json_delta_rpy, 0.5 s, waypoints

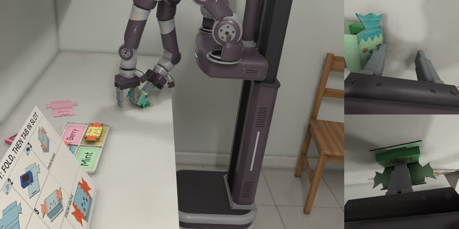R 368 75 34, 55 47 -69, -64 76 1, 0. L 423 120 29, 0 0 -100, 77 63 0, 58. Base. Camera 310 1530 712, -5 -89 -46, -100 2 7

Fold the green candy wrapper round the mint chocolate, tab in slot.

{"right": {"position": {"x": -1.0, "y": -2.5, "z": -7.5}, "rotation": {"roll": -1.0, "pitch": 0.4, "yaw": 0.1}}, "left": {"position": {"x": 20.5, "y": 16.1, "z": 31.0}, "rotation": {"roll": 0.0, "pitch": 0.4, "yaw": 0.5}, "grip": 0.63}, "base": {"forward": -0.1, "left": -0.1, "turn_left": 0.0}}
